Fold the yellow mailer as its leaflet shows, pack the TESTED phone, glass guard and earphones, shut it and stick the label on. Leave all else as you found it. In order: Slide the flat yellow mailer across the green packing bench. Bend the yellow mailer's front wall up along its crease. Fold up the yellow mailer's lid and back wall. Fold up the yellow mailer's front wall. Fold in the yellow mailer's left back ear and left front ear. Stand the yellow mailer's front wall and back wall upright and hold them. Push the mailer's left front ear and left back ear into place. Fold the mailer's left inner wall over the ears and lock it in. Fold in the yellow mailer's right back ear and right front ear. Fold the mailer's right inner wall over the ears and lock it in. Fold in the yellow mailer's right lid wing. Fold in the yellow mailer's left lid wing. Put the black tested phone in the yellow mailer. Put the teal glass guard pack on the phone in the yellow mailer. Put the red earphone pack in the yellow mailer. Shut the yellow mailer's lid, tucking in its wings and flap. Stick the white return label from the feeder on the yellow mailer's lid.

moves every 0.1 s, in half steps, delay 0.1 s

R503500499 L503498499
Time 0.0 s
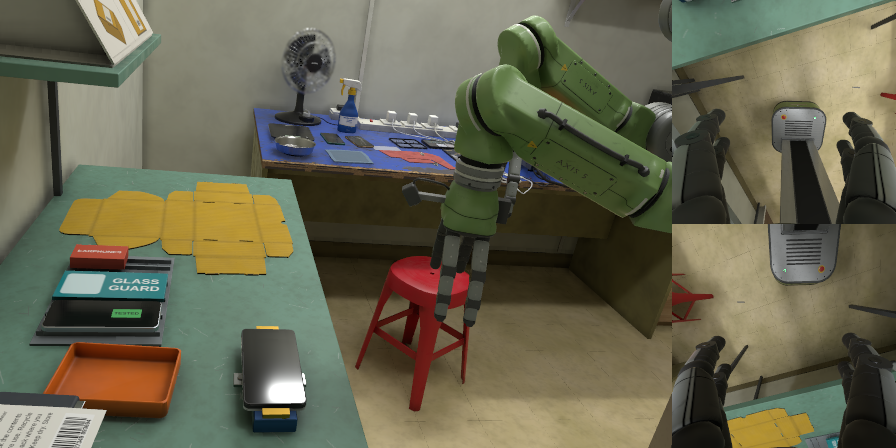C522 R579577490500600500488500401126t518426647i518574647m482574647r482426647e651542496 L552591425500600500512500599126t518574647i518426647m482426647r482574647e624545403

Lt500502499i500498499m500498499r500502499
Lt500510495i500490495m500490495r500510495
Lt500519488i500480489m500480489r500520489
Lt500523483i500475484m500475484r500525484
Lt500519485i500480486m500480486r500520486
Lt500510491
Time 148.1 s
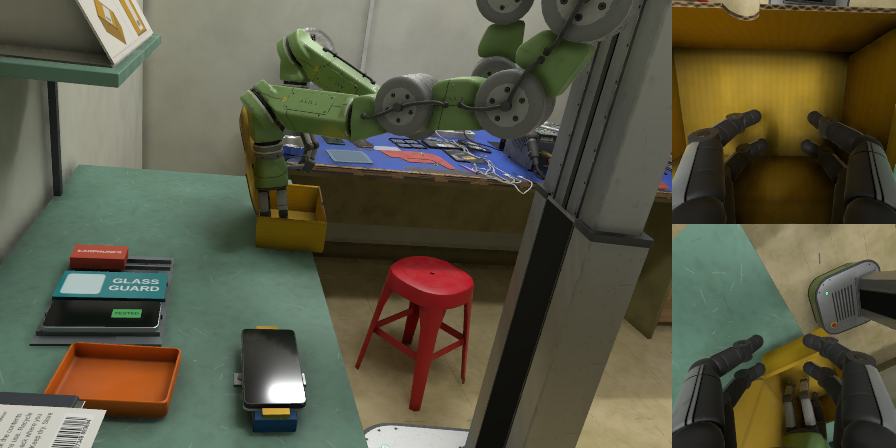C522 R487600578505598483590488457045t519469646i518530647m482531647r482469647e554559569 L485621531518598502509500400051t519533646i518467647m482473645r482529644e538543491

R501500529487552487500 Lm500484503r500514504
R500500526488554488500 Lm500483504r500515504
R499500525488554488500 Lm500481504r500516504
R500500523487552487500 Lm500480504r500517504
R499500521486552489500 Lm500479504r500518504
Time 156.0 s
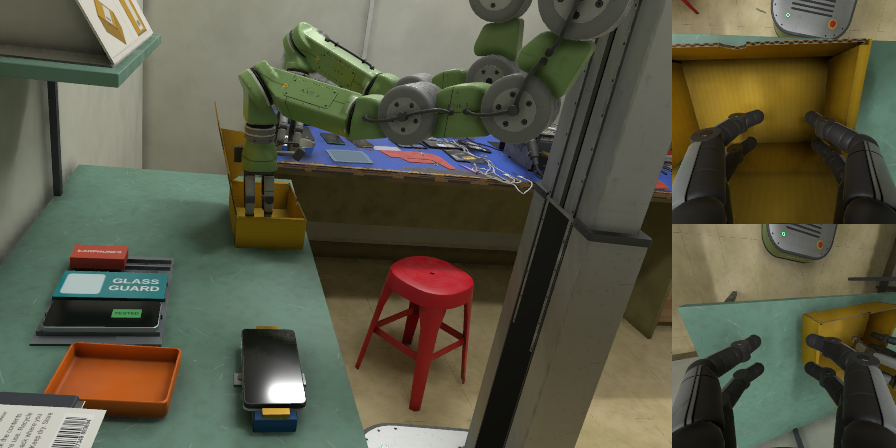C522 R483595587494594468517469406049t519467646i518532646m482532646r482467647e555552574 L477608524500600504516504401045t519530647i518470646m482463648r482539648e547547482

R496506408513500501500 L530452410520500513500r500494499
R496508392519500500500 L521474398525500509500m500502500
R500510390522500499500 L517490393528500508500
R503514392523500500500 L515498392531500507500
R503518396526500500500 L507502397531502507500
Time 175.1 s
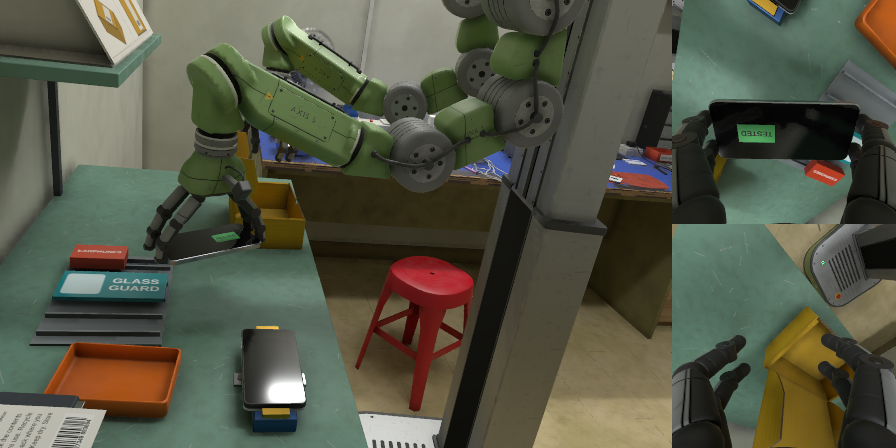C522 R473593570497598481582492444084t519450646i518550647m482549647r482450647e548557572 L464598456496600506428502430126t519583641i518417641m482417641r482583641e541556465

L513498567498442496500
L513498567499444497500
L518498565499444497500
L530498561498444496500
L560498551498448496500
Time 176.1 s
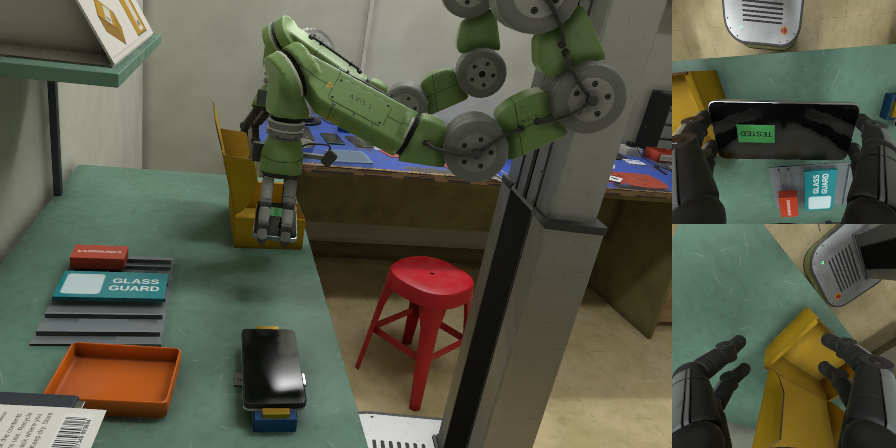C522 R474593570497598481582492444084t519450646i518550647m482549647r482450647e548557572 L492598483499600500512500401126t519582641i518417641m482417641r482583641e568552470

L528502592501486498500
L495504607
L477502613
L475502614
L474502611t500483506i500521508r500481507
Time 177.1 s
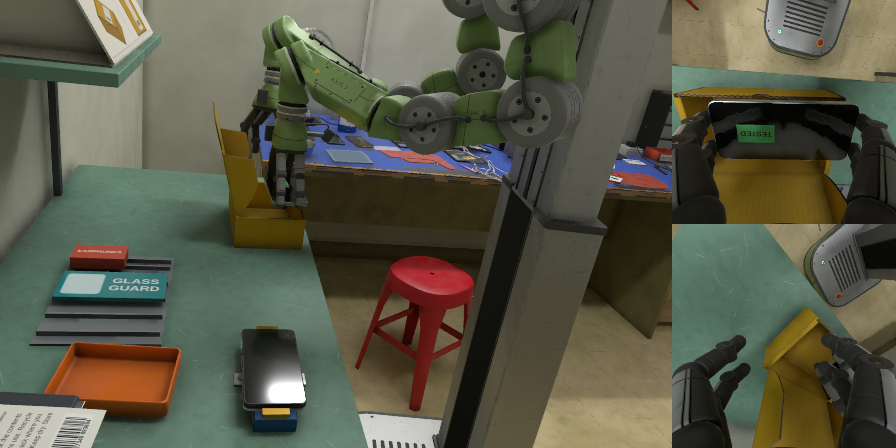C522 R474593571496598481582492444084t519450646i518550647m482549647r482450647e548557572 L485602532500600499521499402126t519582641i518416641m482417641r482583641e547548487

L472508511
L490500501
hold
hold
hold
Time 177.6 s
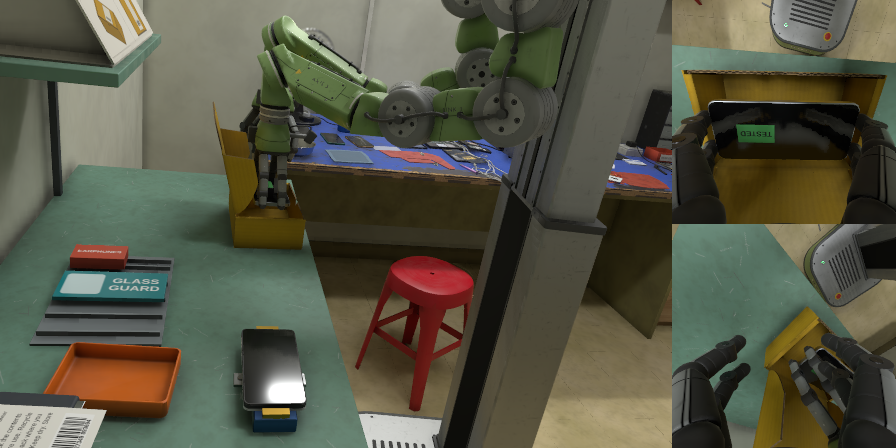C522 R474593571497598481582492444084t519450646i518550647m482549647r482450647e548557572 L478605537500600500521500402126t519582641i518416641m482417641r482583641e541548491

hold
L499500497
hold
hold
hold
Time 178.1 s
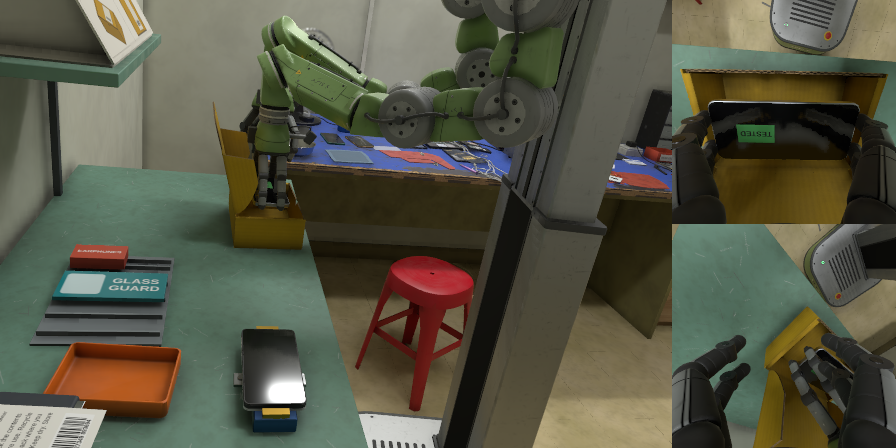C522 R473594571497598481582492444084t519450646i518550647m482549647r482450647e548557572 L478605536500600500521500402126t519582641i518416641m482417641r482583641e541548491

L500524496
L498548496
Re497498501 L498556496e497528501
L499546497
L502540497
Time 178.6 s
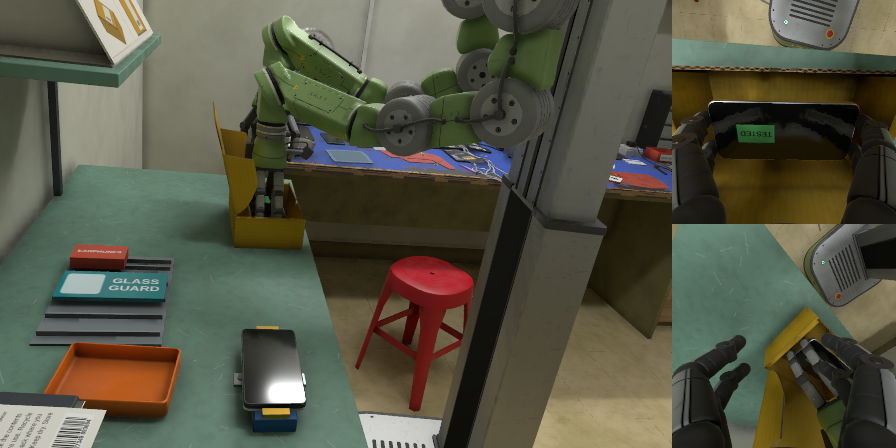C522 R473594571497598481582492444084t519450646i518550647m482549647r482450647e548557572 L478616536500600499520499402126t519582641i518416641m482417641r482583641e541553491

L503530499
L503526499
L501522498
L501514498
hold
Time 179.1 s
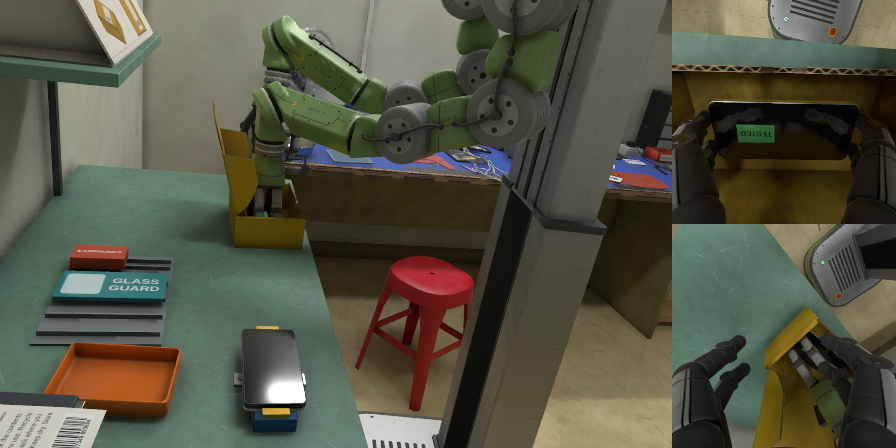C522 R474593571497598481582492444084t519450646i518550647m482549647r482450647e548557572 L477623536500600500520500402126t519582641i518416641m482417641r482583641e540555491

Lt500483507r500482507
hold
L504500498t500487505i500515506m500515506r500487505
Lt500496501i500505502m500505502r500496502
Lt500500499i500499500m500499500r500501500
Lt500501499i500499499m500499499r500501499
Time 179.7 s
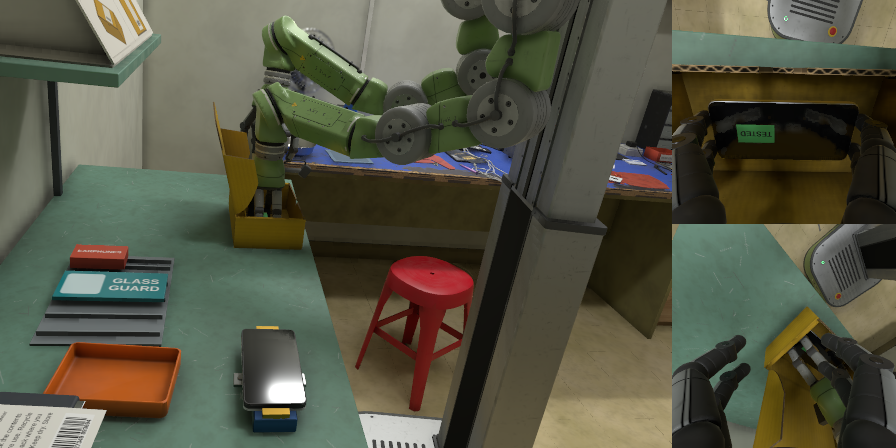C522 R474593571497598481582492444084t519450646i518550647m482549647r482450647e548557572 L478623536500600500521500402126t519583641i518415640m482416640r482583641e541555491

Lt500502499i500498499m500498499r500502499
Lm500498498r500502498
Lt500502499i500499499
Lm500500499r500501499
Lm500501500
Lt500501499m500500501
L501494498t500501499m500499500r500501500
L503476499t500502499i500499500
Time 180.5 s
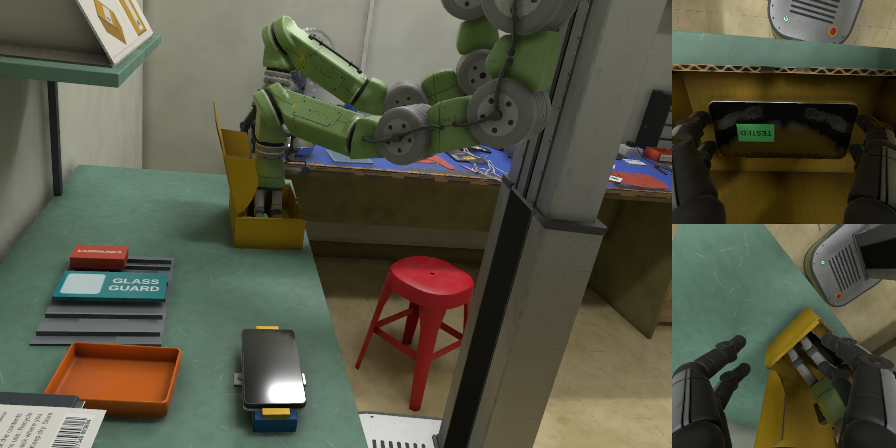C522 R474593571497598481582492444084t519450646i518550647m482549647r482450647e548557572 L478623536500600500521500402126t519586639i518413639m482414638r482586639e541555491

L504454500
L509442501
L512442500
L513444501
L511448502
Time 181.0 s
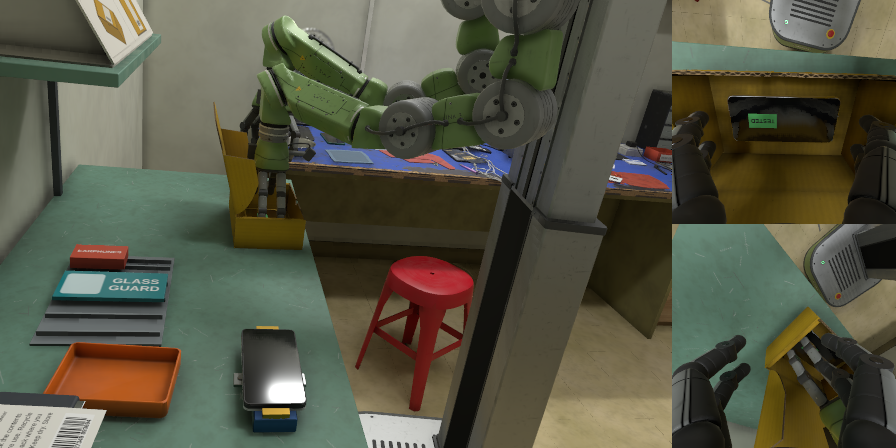C522 R474593571497598481582492444084t519450646i518550647m482549647r482450647e548557572 L479611536499600500521500402126t519588638i518412638m482413638r482587639e542551490

L507466500
hold
hold
hold
L534482464t500497502i500505503m500502502r500496502
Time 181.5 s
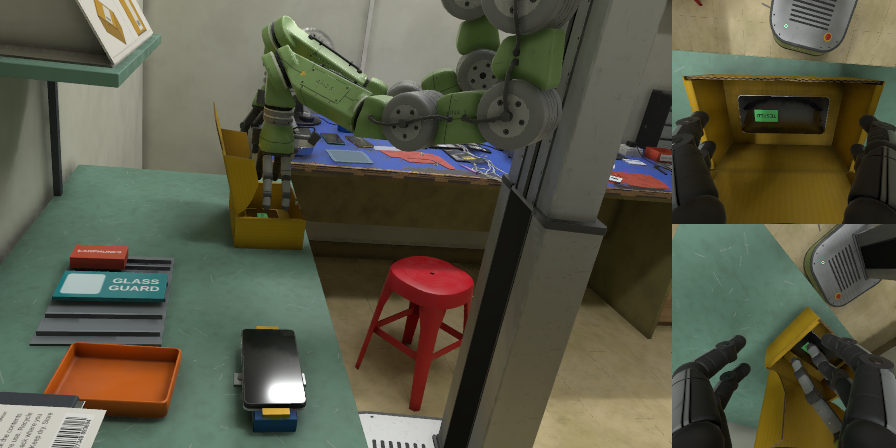C522 R474593571497598481582492444084t519450646i518550647m482549647r482450647e548557572 L480605536499600500521500402126t519588638i518412638m482413638r482587639e542549491

L564466427t500491506i500511507m500508506r500491506
L565468399t500488508i500514508m500512508r500487508
Re498498499 L549480387t500489507i500513506m500514507r500489507e565508441
L537490379t500490504i500513503m500515504r500487504e560508448
L528496379t500492501i500511501m500514502r500487501e557504458
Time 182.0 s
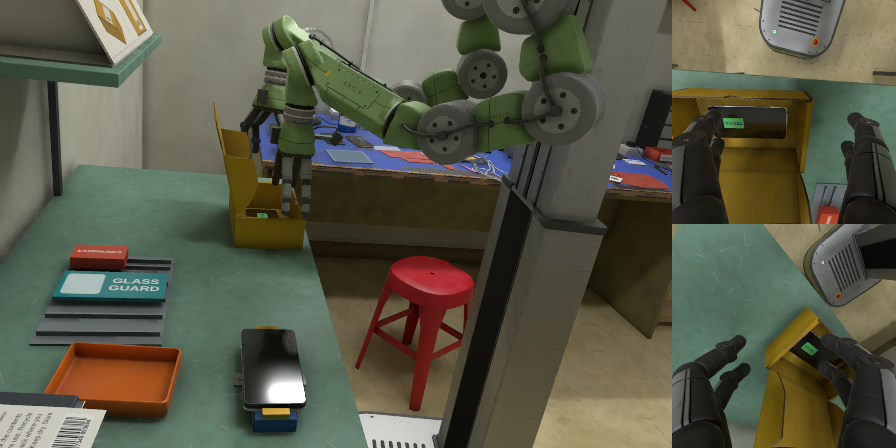C522 R474593570496598481582492444084t519450646i518550647m482549647r482450647e548556572 L493599514499600501520501402126t519575646i518426646m482425646r482575646e561550475

L513496381t500493500i500512500m500512500r500488500e544502471
Re500498500 L492496387t500496499i500511499m500511499r500490499e518506485
L452496410t500495500i500511500m500511500r500489500
L412496434t500491500i500505500m500505500r500490500
L391496444t500490500i500505500m500505500r500495500
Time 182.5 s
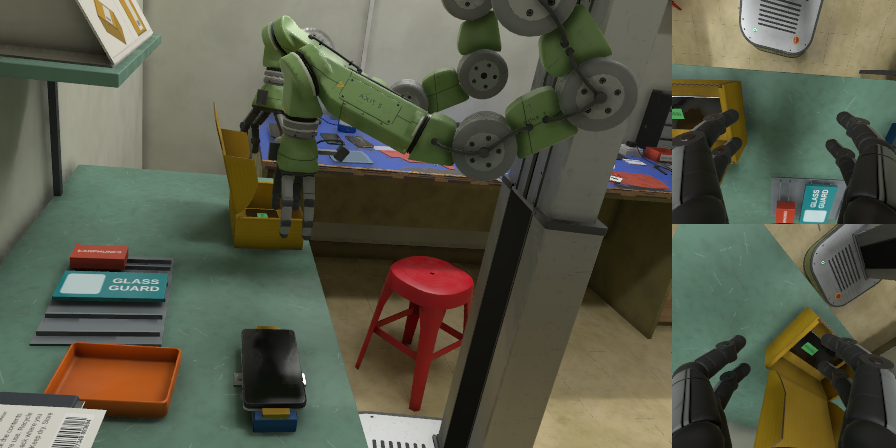C522 R474593570497598481582492444084t519450646i518550647m482549647r482450647e548556572 L491598488500600501520501402107t519566647i518443646m482443646r482559647e564551471

L394494444497502501500t500490500r500497500
L434494424t500499500r500498500
L479492405499502502500t500497500i500510500m500510500r500489500
L499494398499502502500t500499500i500501500m500501500r500499500
L488496406498502503500t500497500i500504500m500504500r500497500
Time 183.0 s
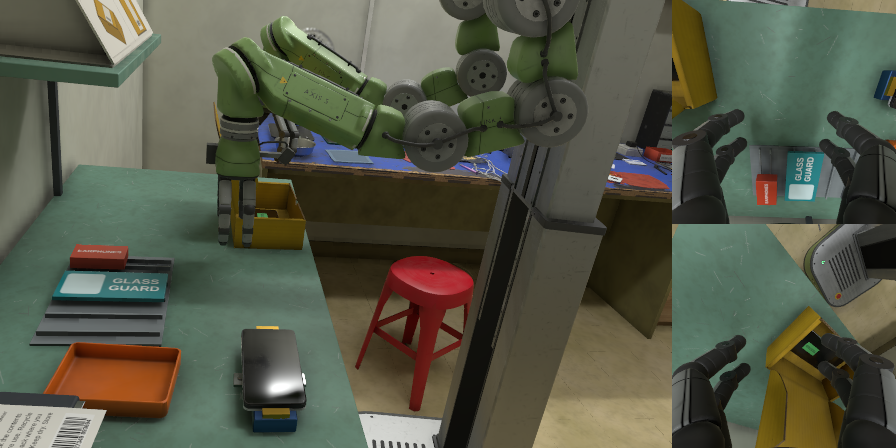C522 R473594570497598481582492444084t519450646i518550647m482549647r482450647e548556572 L470598467501600500519500402089t519556647i518451646m482451647r482548647e546550468

L444504435t500497500i500496500m500496500r500505500
L401508462498500503500
L379510479495500516500
L379512482493500531500
L390518484492500544500
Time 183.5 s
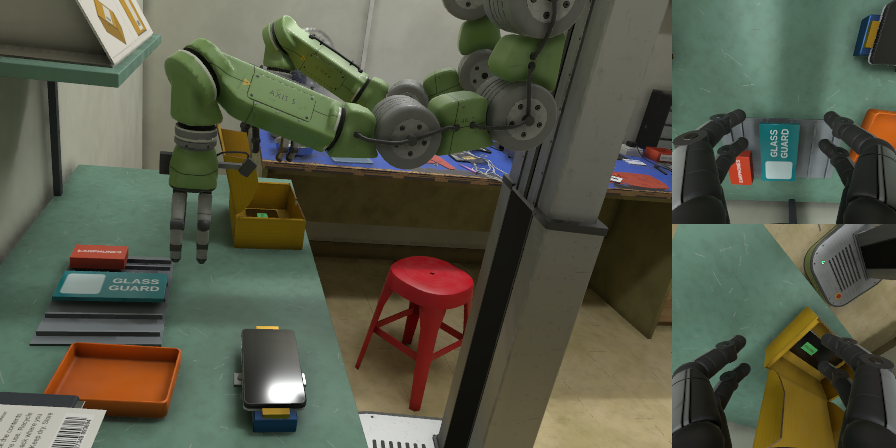C522 R473594570497598481582492444084t519450646i518550647m482549647r482450647e548556572 L449600454494600499518500402088t519552647i518449647m482448647r482552647e528550464

L403524485492502547500
L429536489494502536500
L452544494
L475532499
L490512501500500504500
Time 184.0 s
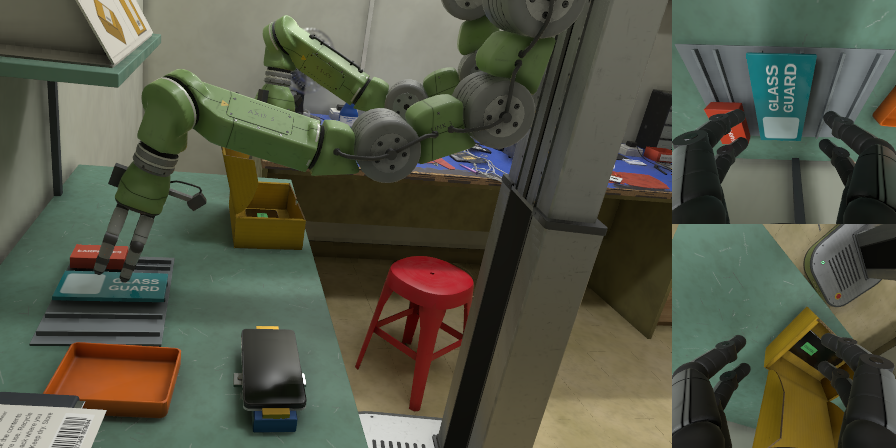C522 R474593570496598481582492444084t519450646i518550647m482549647r482450647e548556572 L429609451469595495518500402088t519552647i518448647m482448647r482552647e525555464

hold
hold
hold
hold
L502498501
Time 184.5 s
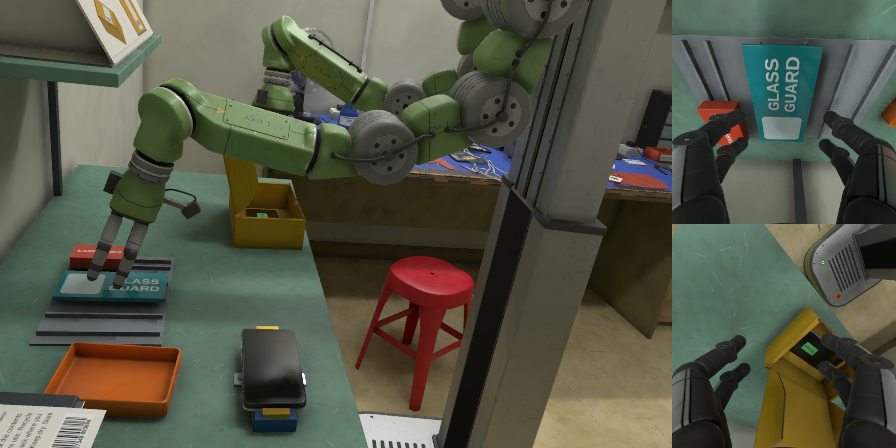C522 R474593570497598481582492444084t519450646i518550647m482549647r482450647e548556572 L428609451467594494517500402088t519552647i518448647m482448647r482552647e526555464

L502498504
hold
hold
hold
L503502499499500497500
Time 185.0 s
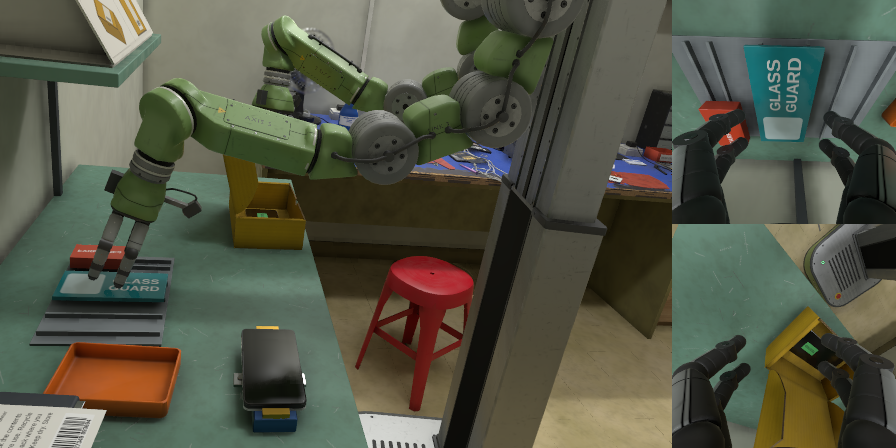C522 R473593570497598481582492444084t519450646i518550647m482549647r482450647e548556572 L428609451467594494518500402088t519552647i518448647m482448647r482552647e526555464

L503508499
L502512501500500496500
L502516501501500494500
L499518502503500492500
L500522500502500489500
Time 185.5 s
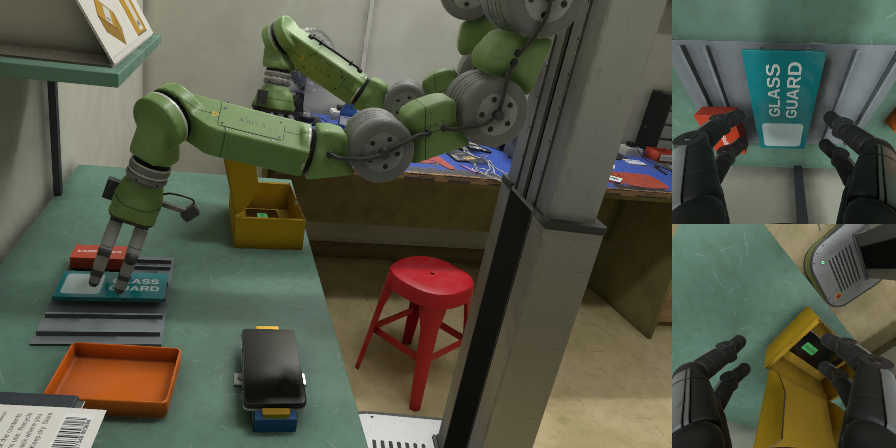C522 R474593570497598481582492444084t519450646i518550647m482549647r482450647e548556572 L428612451471596495518500402088t519552647i518448647m482448647r482552647e524554464

L502524501502500485500
L500524500503500480500
L498522499505500473500
L497520498506500464500
L498510499503500472500
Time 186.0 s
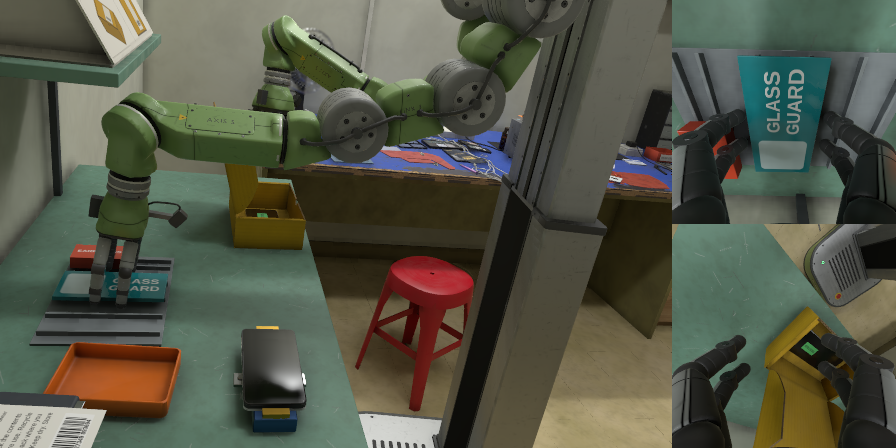C522 R474593570496598481582492444084t519450646i518550647m482549647r482450647e548556572 L428620451494600499518500402088t519552647i518448647m482448647r482552647e507544462

L502500501501500487500
hold
hold
hold
hold
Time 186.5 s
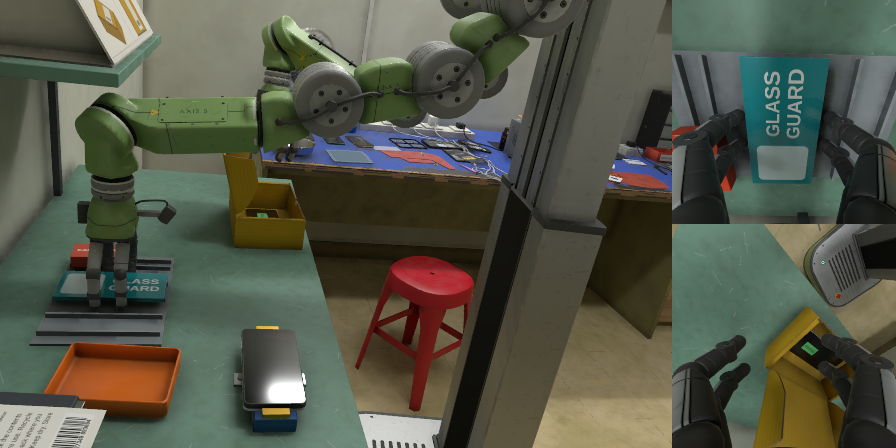C522 R474593570496598481582492444084t519450646i518550647m482549647r482450647e549556572 L428620451500600499518499402088t519552647i518448647m482448647r482552647e503539461

Lt500495500i500504500m500503500r500497500
Lt500489500i500509500m500509500r500492500
Lt500487500i500512500m500512500r500489500
Lt500496500i500506500m500512500r500489500
Lt500502500i500504500m500503500r500498500
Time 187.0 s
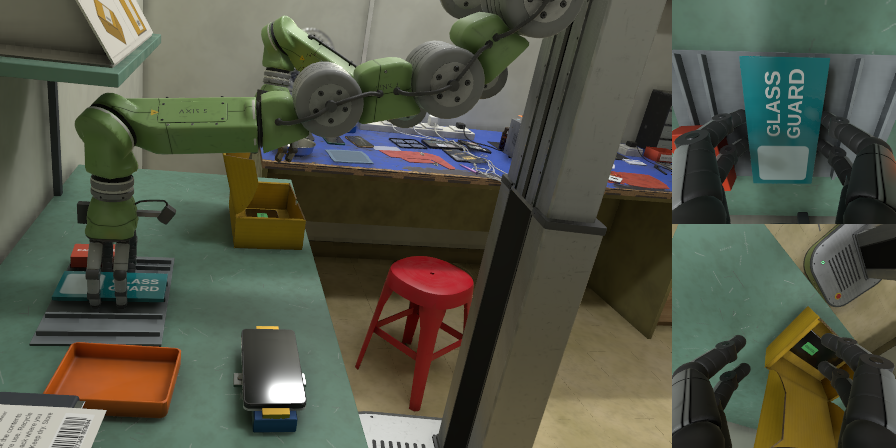C522 R473593570497598481582492444084t519450646i518550647m482549647r482450647e549556572 L428621451500600499518499402078t519546647i518452647m482453647r482546647e503539461

Lt500498500i500509500m500508500r500493500
Lt500493499i500514499m500513499r500488499
Lt500491499i500514499m500514499r500486499
Lr500485499
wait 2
L504492500r500486499
L509490501
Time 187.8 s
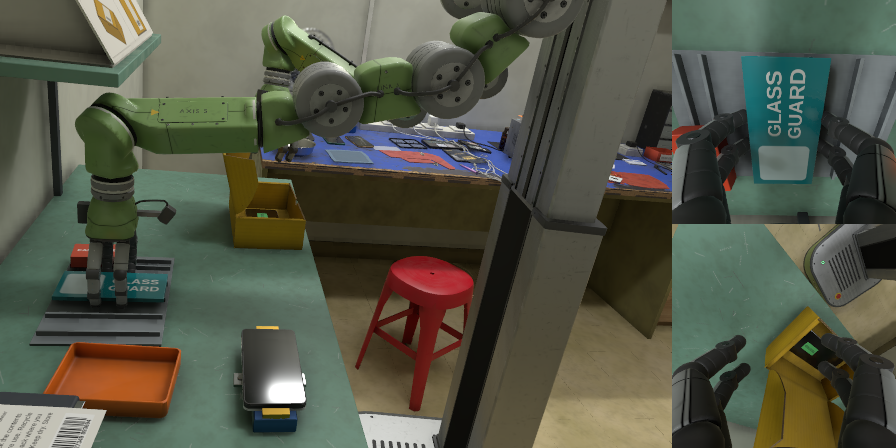C522 R474593570497598481582492444084t519450646i518550647m482549647r482450647e549556572 L428620451500600499518499402076t519547647i518454646m482454646r482547647e503540461

L529492506
L555494510
L577490512e578552511
Re494506501 L588480514e584548512
L591462516
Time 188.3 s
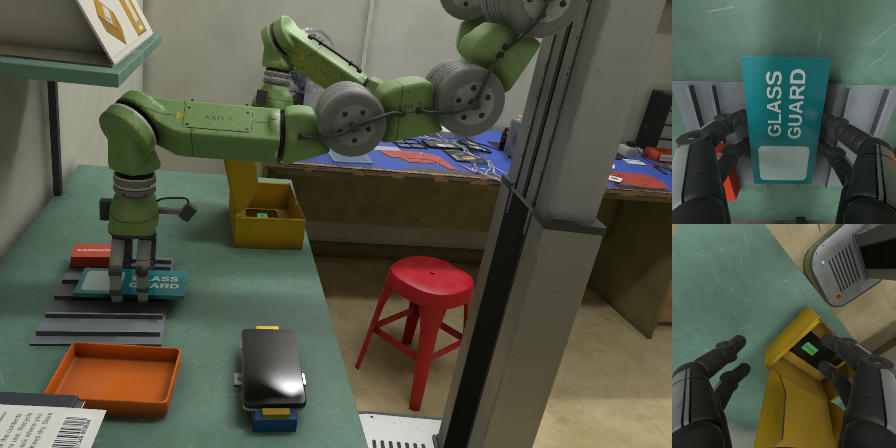C522 R473593570497598481582492444084t519450646i518550647m482549647r482450647e548556572 L440618453499600499518499402076t519547646i518454646m482454646r482546647e520550464

L587442519
L582430523
L575428527501504498500
L560442540502524497500
L543460548500544496500
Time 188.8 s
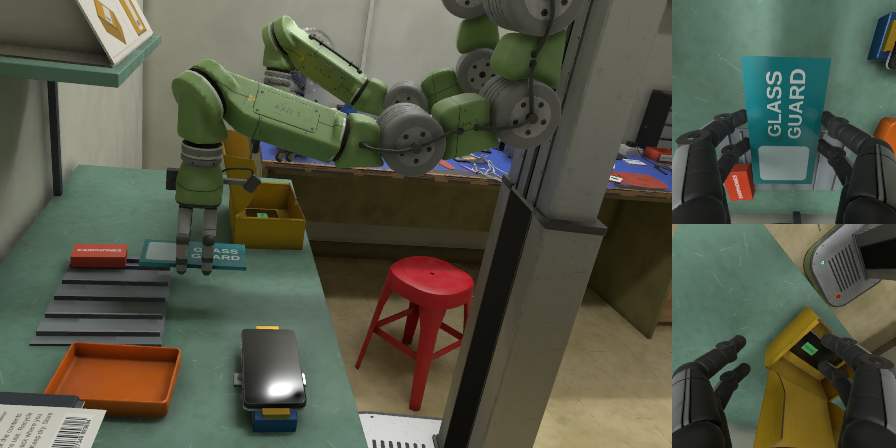C522 R474593570497598481582492444084t519450646i518550647m482549647r482450647e548557572 L462602459498600499515499401076t519547646i518454646m482454646r482546647e540551467

L526478549499554497500
L514492546501558498500
L509498546501558498500
L511500547501558498500
L517500548501558498500
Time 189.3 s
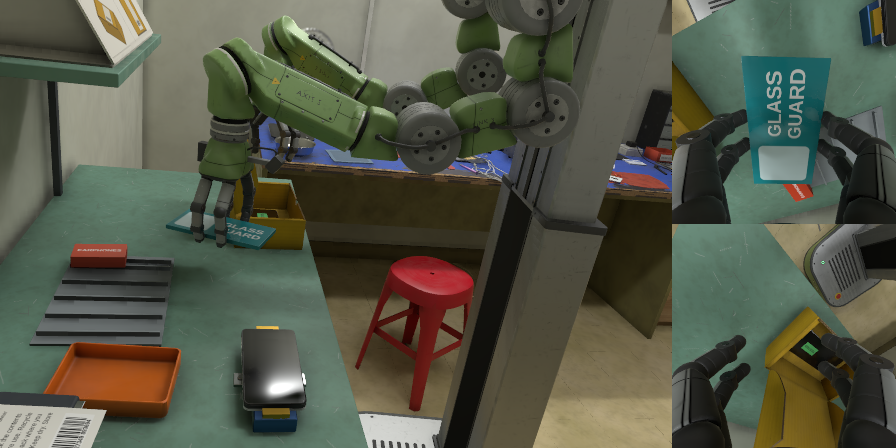C522 R473593570497598481582492444084t519450646i518550647m482549647r482450647e548557572 L467598471499600499470499405076t519547646i518454646m482454646r482546647e543551470

L529498544500556500500
L559498538500554500500
L585498534501554498500e570520501
L603500528501552498500
L606500526501550498500
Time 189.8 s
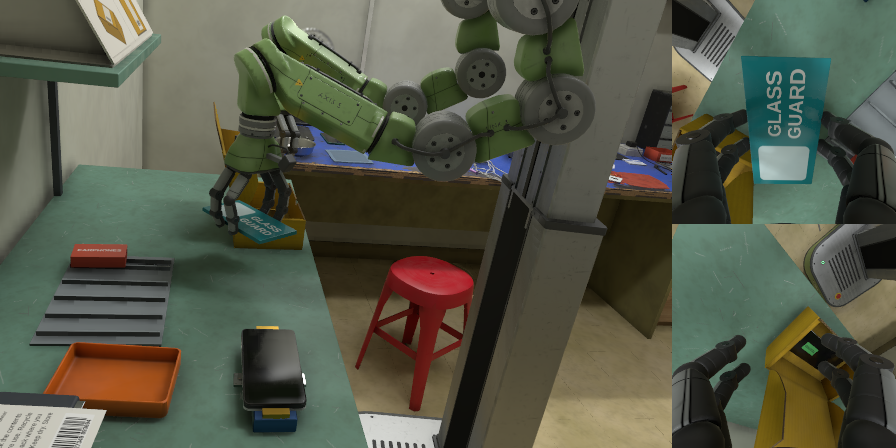C522 R473594570497598481582492444084t519450646i518550647m482549647r482450647e548557572 L481598483499600500423499436076t519547646i518454646m482454646r482546647e558556472

L605500525501554498500
R501500498500498500500 L594500530501554498500
R498508499495482504500e498496503 L564502556499542497500
R496514500490466505500e497496505 L531502583499530497500
R496518500487458506500e493498507 L502504600501516498500
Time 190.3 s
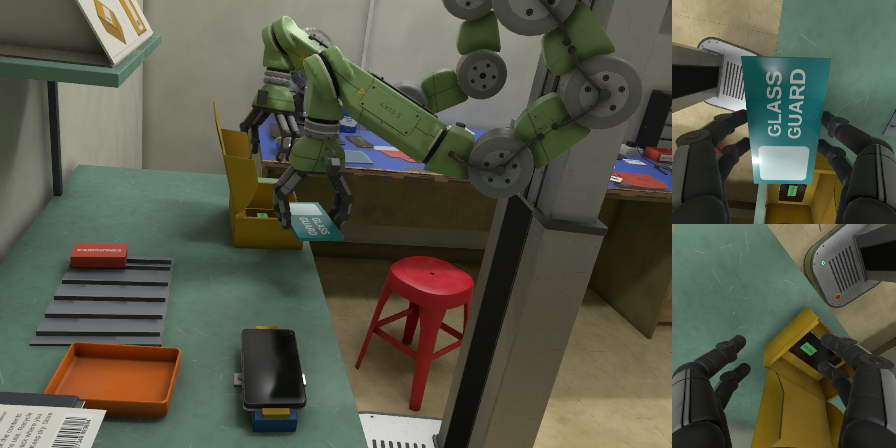C522 R474594570497598480585492448084t519450646i518550647m482549647r482450647e548557572 L503598491499600499404499473076t519547646i518454646m482454646r482546647e573556469

R496520500486458508500e490504508 L483504607
R496518500486458508500 L475502609
R496518500486458508500 L472502610
R497516498488458509500 L466504604
R498518499488458509500e491502504 L456508595e432500561
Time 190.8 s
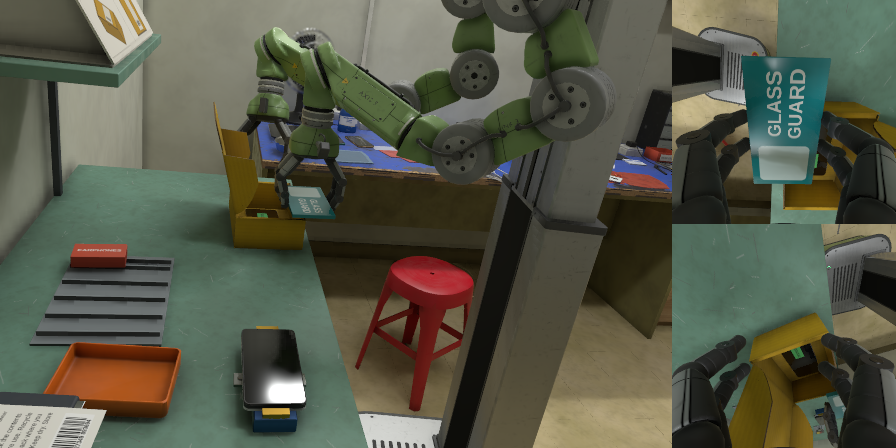C522 R472600570502594466599494490084t519450646i518550647m482549647r482450647e543558574 L498600522500600499402500480076t519547646i518454646m482454646r482546647e557555480

R497516498486458508500e478494510 L436514569e459502536
R495514497487462506500 L422518543
R498508496492476505500 L424518524
R501504498 L439514512
L467506503
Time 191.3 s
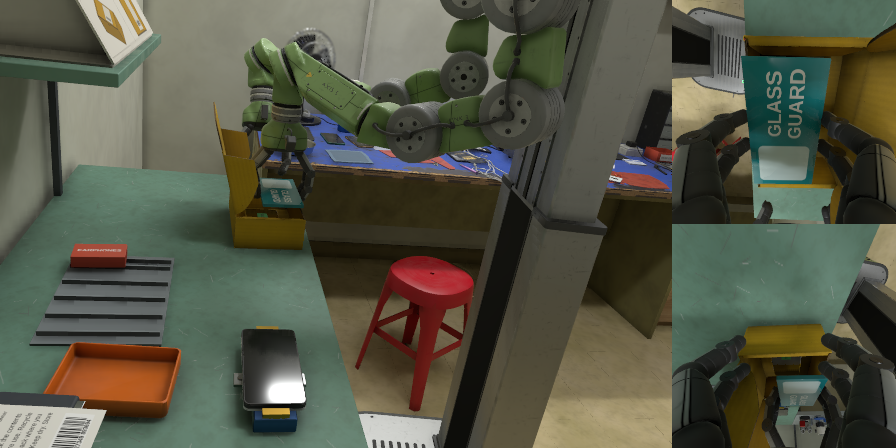C522 R471604569509590458598500521084t519450646i518550647m482549647r482450647e540557576 L481604536501600499402501480076t519547646i518454646m482454646r482546647e541553491

hold
hold
hold
hold
L498500499
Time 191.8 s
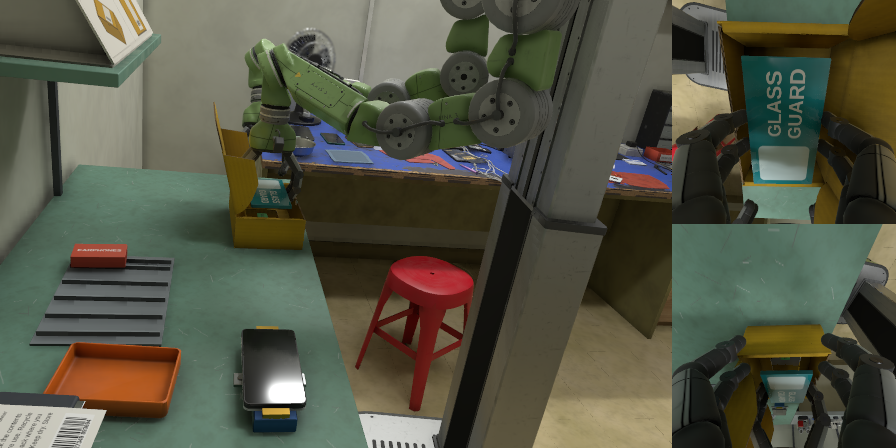C522 R471603569508591458598500520084t519450646i518550647m482549647r482450647e540557576 L479605536500600500402500480076t519547646i518454646m482454646r482546647e540553491

R499498497
R499498497
hold
hold
R504512490 L504522498
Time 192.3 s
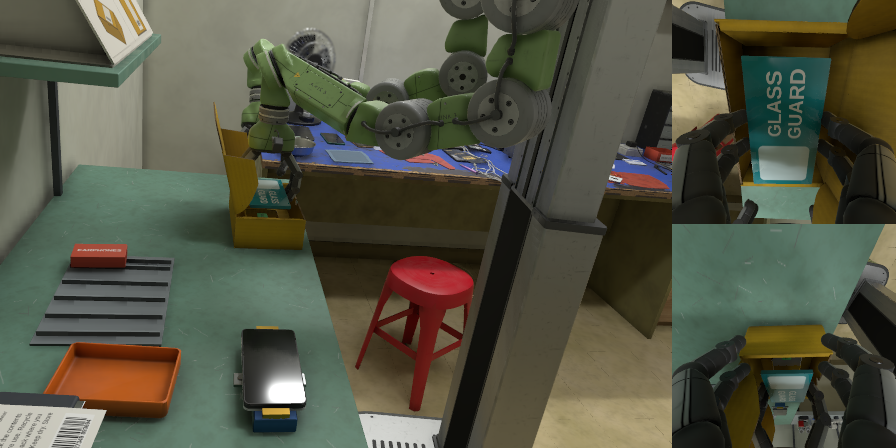C522 R470603569508591458598500520084t519450646i518550647m482549647r482450647e539557576 L478605536500600500402500479076t519547646i518454646m482454646r482546647e540553491

R504524486 L502544497
R505530489 L501548498
R503528492 L501540498
R502518497 L503534499
L504530498
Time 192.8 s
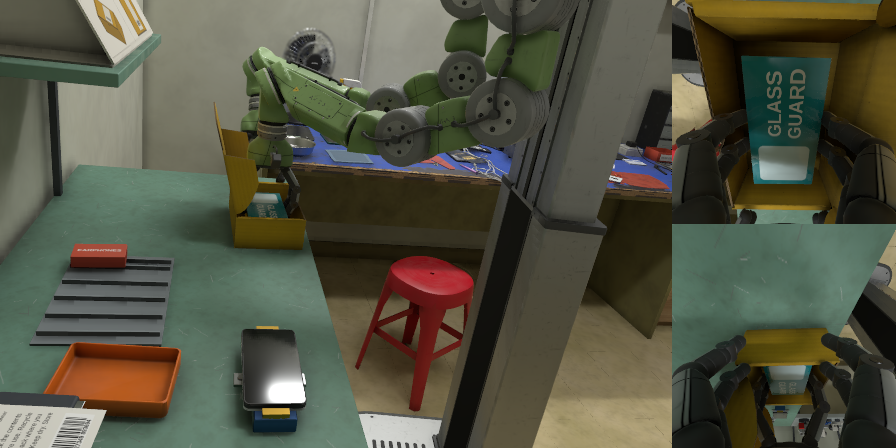C522 R470608567508590458598501520084t519450646i518550647m482552646r482451647e540560576 L478614536500600500402500479076t519547646i518454646m482454646r482547647e541556491

R508516495 L501528498
Rm500497501 L501526498
R508516495503500499500 L503514499499500502500
Rm500496502 L503506499
hold
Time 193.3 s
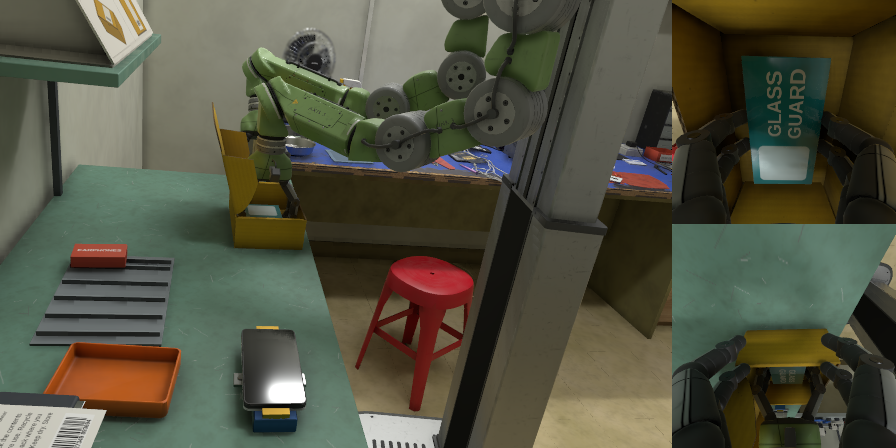C522 R470608568508590458598501521084t519450646i518550647m482552646r482450646e539560576 L478620536500600500402500479076t519547646i518454646m482454646r482547647e541558491

hold
Lt500495500i500509500m500509500r500490500
Rm500495502r500499501 Lt500498500i500503500m500503500r500496500
Lt500501500i500499500m500499500r500501500
Lt500501500i500499500m500499500r500501500
Rm500494502 Lt500502500i500498500m500498500r500501500
Lt500502500i500497500m500497500r500502500
Lt500503500i500495500m500495500r500503500
Lt500503500r500503500
Lt500503499i500494499m500494499
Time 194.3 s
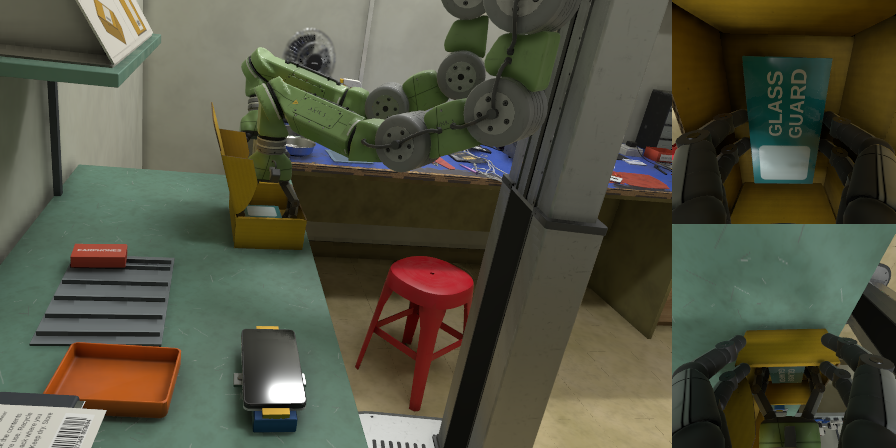C522 R470608568509590458598500521084t519450646i518550647m482551647r482450647e539559576 L478620536500600499402500479082t519550647i518453647m482453647r482550647e541558491

Rm500494501 Lt500503499i500494499m500494499r500503500
Rm500493501 Li500493499m500493499r500504500
hold
Li500492499m500492499r500504499
hold
L503496499i500491499m500491499
Rm500492502 L503470499m500491499
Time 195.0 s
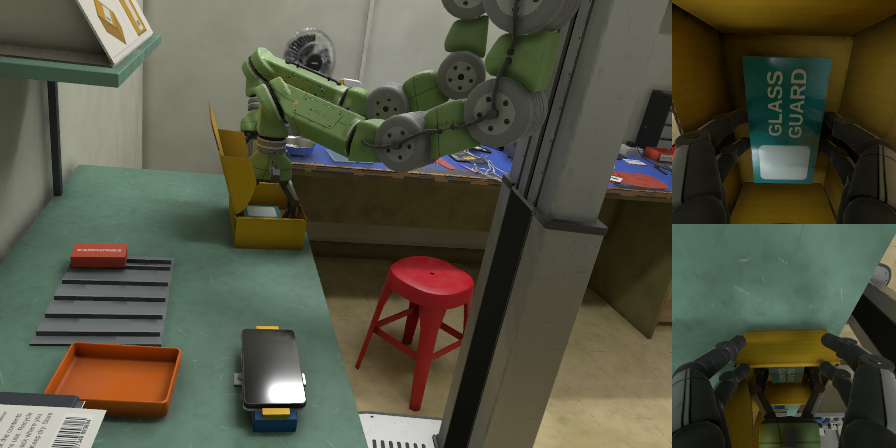C522 R470608568509590458598500521084t519450646i518550647m482551646r482450647e539560576 L478620536500600499402500479084t519552646i518452647m482452647r482550647e541558491

Re509508496 L503440499i500490499m500490499r500505499e499494502
L502422501i500492498m500491498
L503428499t500499500r500505499
Rm500493501r500501500 L501454498i500500499m500499500r500501500
Lt500498501i500505501m500504501r500498501
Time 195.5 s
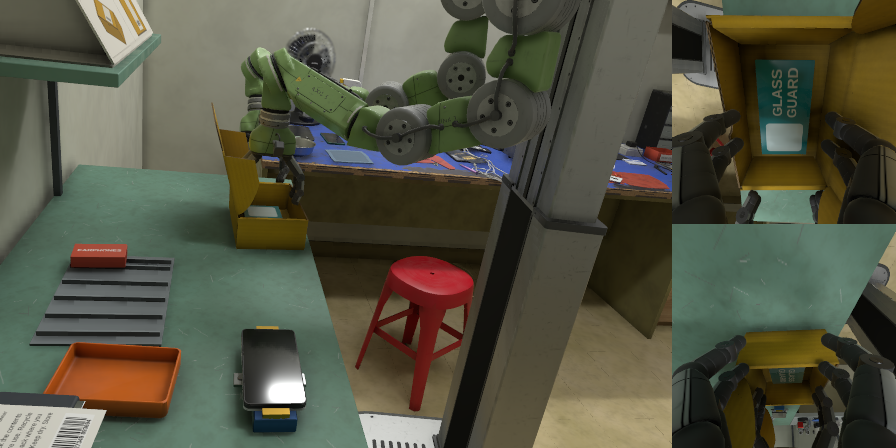C522 R470608568510590458598499521084t519450646i518550647m482549647r482448647e539559576 L479605536499600500402499479094t519553646i518443645m482443645r482554646e540555492

Lm500506501r500497500
Lr500497500
Rr500503501 Li500502501r500498500
hold
L500500496
Li500501500
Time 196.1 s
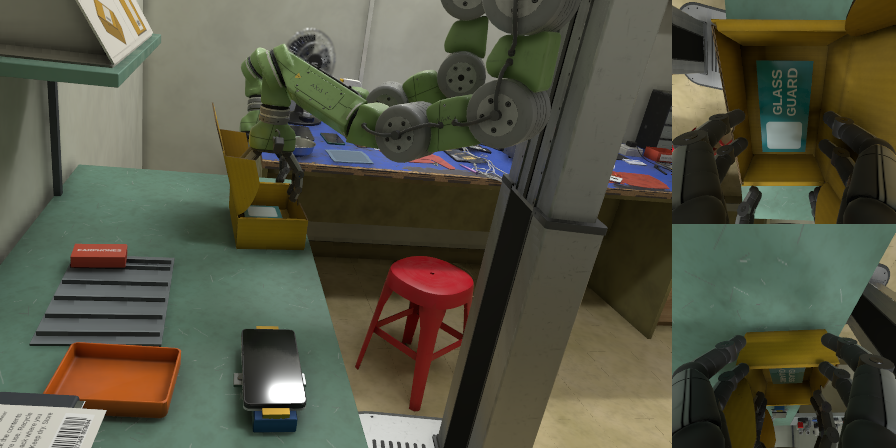C522 R470608568509590458598500521084t519450646i518550647m482550646r482449647e539559576 L479605536500600499402500480087t519551647i518448647m482448646r482551646e540554492

Rr500503501
Rr500504500 L499500497
hold
Rm500494502
L526492488t500495500i500506500m500506500r500494500
Rr500504501 L572478471500498500500t500489500i500511500m500512500r500489500
Rm500493502r500504501 L593474445500496500500t500497499i500504500m500505500r500495500
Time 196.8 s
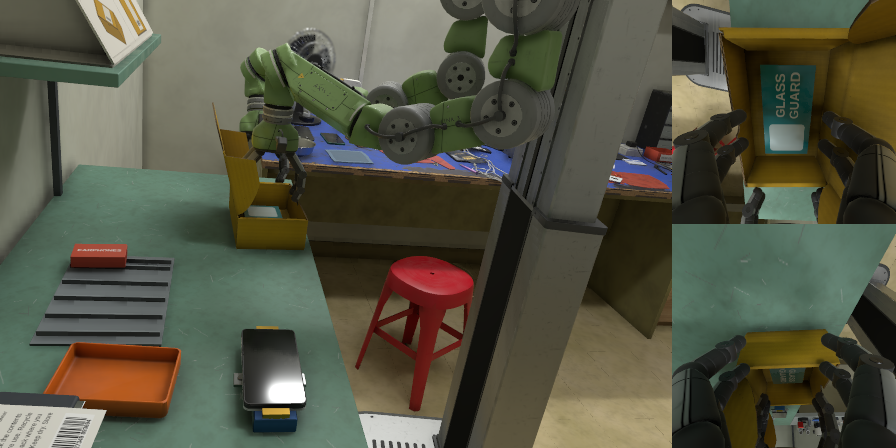C522 R470608568510590458598499521084t519450646i518550647m482551647r482450646e539559576 L485603533500600499402499479077t519547647i518454647m482453646r482547646e546555488

Rm500492502 L582478417t500495500i500509500m500509500r500491500
L561484394t500502500i500503500m500503500r500497500
L545490382499498497500t500499500r500497500
L527494385499486497500t500497500i500501500m500501500
L506494395498468499500t500498500i500504500m500504500r500496500
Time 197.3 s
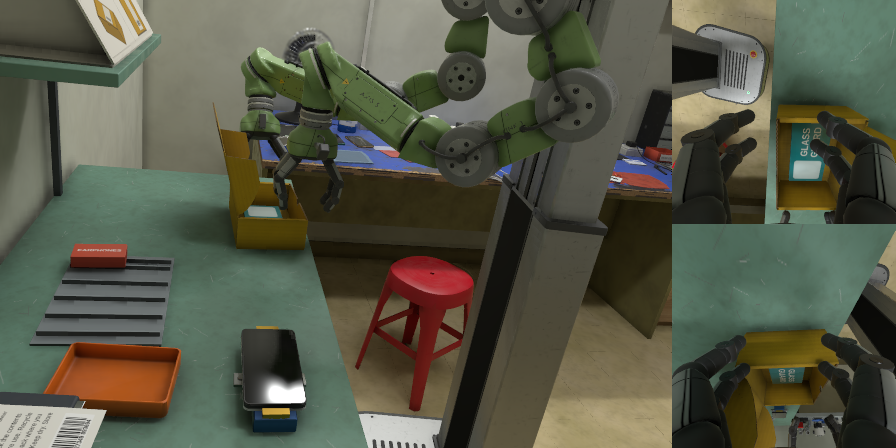C522 R470608568510590458598499521084t519450646i518550647m482550647r482450647e538559576 L500599510499600500403499476069t519544647i518459647m482459646r482540646e563556474

Rm500494501 L486494416498454499500t500494499i500510499m500510499r500490499
Re515510495 L473496441498444499500t500499500i500501500m500501500r500499500e490496501
Rr500504500 L466496460498442499500t500498500i500497500m500497500r500503500
L461496469500442500500
Rm500494501 L460496470500442500500
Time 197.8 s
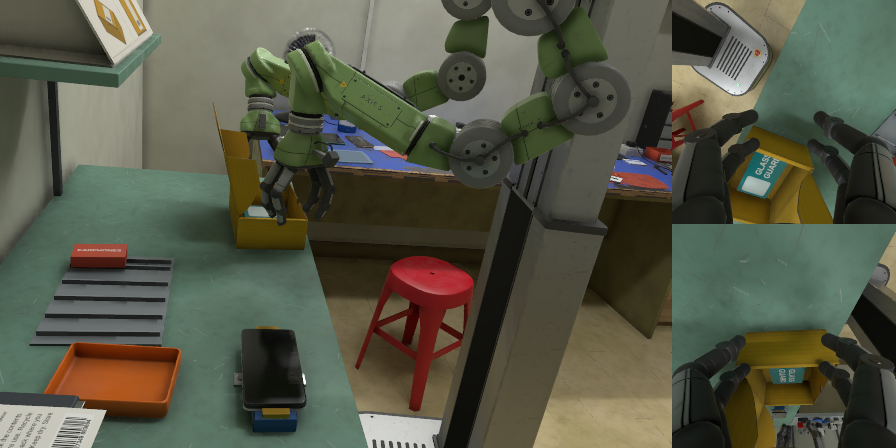C522 R470608568510590458598499521084t519450646i518550647m482550647r482450647e539559576 L493597492500600500427500432063t519540647i518461647m482461646r482539646e564554471

L461496471499440502500
L463494472499440502500
L463494472500442500500
L460494473500442500500
L459496472499442502500
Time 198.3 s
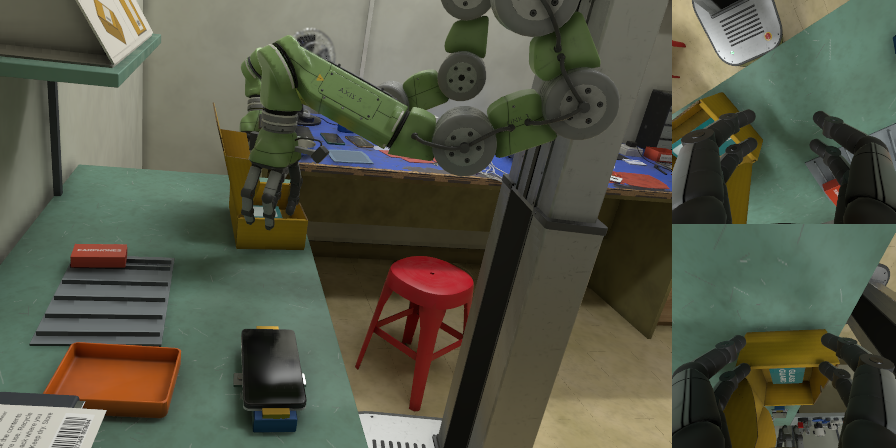C522 R470608568509590458598499521084t519450646i518550647m482550646r482450646e539559576 L482596485501600500474500403064t519540647i518460647m482460646r482540646e556550472

L454496472499442502500
Rm500494502r500503501 L445496471499444502500
L426498471499450502500
L402502472501464503500
L385504476501480506500
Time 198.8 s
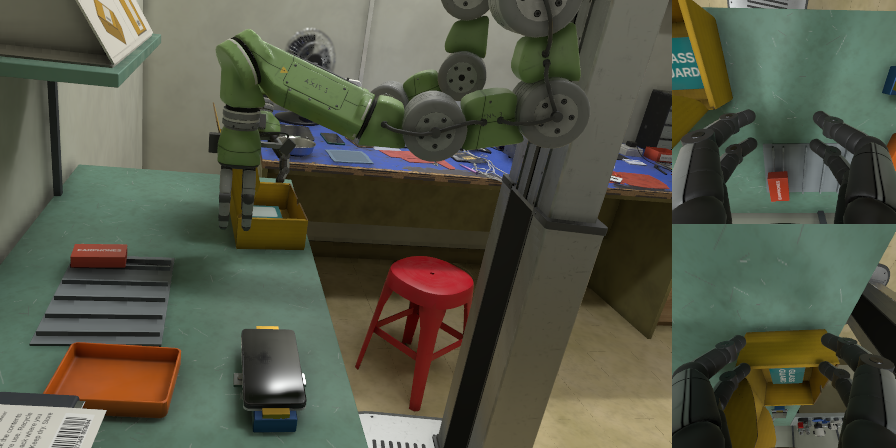C522 R470608568509590458598499521084t519450646i518550647m482550646r482450647e539559576 L464596478500600499520499402064t519540647i518460647m482460646r482540646e539546472

L378506481499492513500
L378508484495498527500
Rr500502500 L382508486492502544500
L385512485490502555500
L391522487490502558500
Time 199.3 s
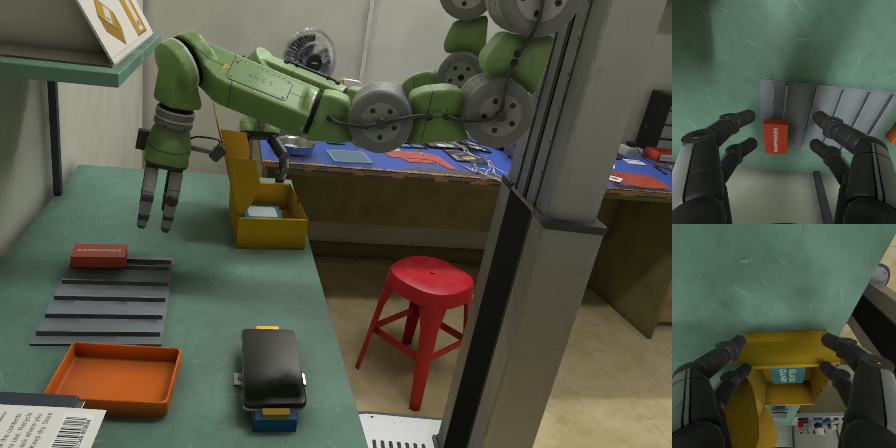C522 R470608568510590458598499521084t519450646i518550647m482550647r482451647e539559576 L431598473474597495525502403064t519540647i518460647m482460646r482540646e524548472

Rm500493501r500502500 L409534491492502547500
Rr500502500 L437548496495502527500
L463544499
L486524501
hold
